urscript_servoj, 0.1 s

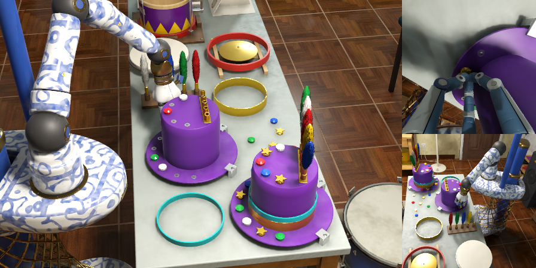R joints -94 44 -39 107 22 43 93, 291 373 60, 14 -14 -98, 67 -72 20, 0, tips 0 -8 147, 7 4 148, -7 4 148. Torso joints 497. Base. Camera 684 -1092 1260, -15 76 -64, 98 18 -2
servoj([-1.6413, 0.7646, -0.6800, 1.8607, 0.3913, 0.7474, 1.6198])
rq_move(255)
set_thumb([0.000, -0.008, 0.147])
set_index([0.007, 0.004, 0.148])
set_middle([-0.007, 0.004, 0.148])
set_torso([0.497])
set_base([0.000, 0.000, 0.0000])

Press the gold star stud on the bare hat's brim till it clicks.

servoj([-1.6354, 0.7757, -0.6720, 1.8594, 0.3973, 0.7377, 1.6178])
set_thumb([0.000, -0.003, 0.145])
set_index([0.000, 0.000, 0.144])
set_middle([0.000, 0.000, 0.144])
